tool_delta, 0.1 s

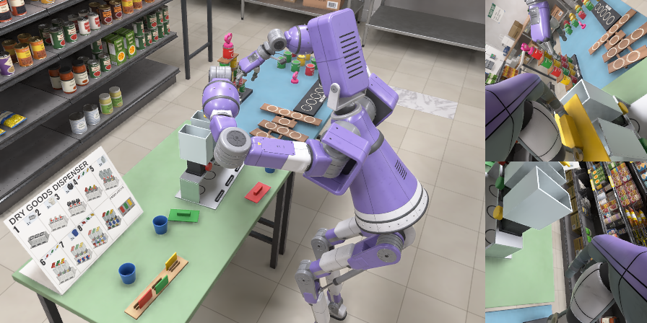R 35 939 1701, -18 92 34, -88 0 -47, 38, tips 15 10 125, 15 83 126, 6 44 74, -10 40 66. L -76 895 1423, -31 94 10, -25 3 -97, 29, tips 15 -16 124, 15 -75 125, 7 -45 63, -10 -43 55. Base. Camera 1248, 2 63 78, 100 -3 0

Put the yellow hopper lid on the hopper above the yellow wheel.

R500499500500500500499t499500500i500500500m500500500r500500499 L500499499500500499485t501486498i501515497m500500500r500501500 B500500500
